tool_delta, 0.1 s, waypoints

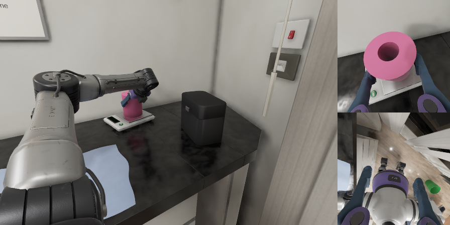R 245 41 139, 0 100 0, 54 0 -84, 100. L -171 275 809, -43 64 64, 83 -1 56, 90. Camera 387, 0 38 92, 100 0 0

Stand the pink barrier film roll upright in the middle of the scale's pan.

L499500501500499500510
